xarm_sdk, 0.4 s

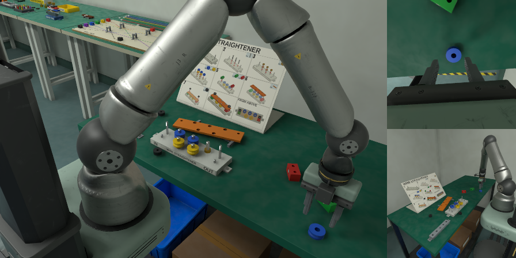R 343 -368 63, -1 1 -100, 1 -100 -1, 52. Base. Camera -244 -451 627, 66 53 -54, 63 -77 1
arm.set_servo_cartesian([342.8, -368.0, 63.3, -179.7, 0.3, 0.8])
arm.set_gripper_position(402)
base.move(0.0, 0.0, 0.0)

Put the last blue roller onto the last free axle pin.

arm.set_servo_cartesian([342.7, -373.6, 53.3, -180.0, 0.2, 0.9])
